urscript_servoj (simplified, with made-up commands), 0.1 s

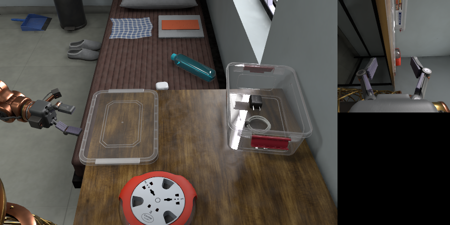R joints -12 28 -4 24 128 -30 90, 375 -185 8, -31 -95 0, 0 0 100, 83. Torso joints 575. Camera -224 -446 641, 71 -2 -71, -2 -100 0
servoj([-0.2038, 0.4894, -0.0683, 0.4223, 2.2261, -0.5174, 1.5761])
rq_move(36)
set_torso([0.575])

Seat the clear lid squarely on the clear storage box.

servoj([-0.1707, 0.4887, -0.0711, 0.4284, 2.1893, -0.5129, 1.5948])
rq_move(142)
